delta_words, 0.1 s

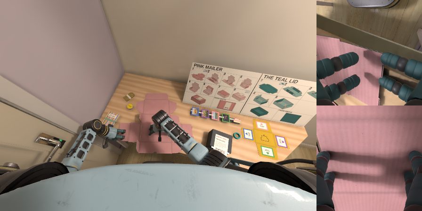R 11 760 238, 0 100 0, -100 0 1, 112, tips 19 -66 131, 19 66 131, -19 66 131, -19 -66 131. L -246 772 205, 42 91 0, -91 42 1, 26, tips 19 21 109, 19 -21 109, -19 -21 109, -19 22 109. Base. Head 0 60. Camera 775, 0 87 50, 100 0 0

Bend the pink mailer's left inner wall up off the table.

R down 7 near 1 tipaway 0 close 11t500505501i500497502m500497501r500504501 L right 17 up 18 tipnear 1 tipright 2 close 1t500499500i500500500m500500500r500500501 B500500500
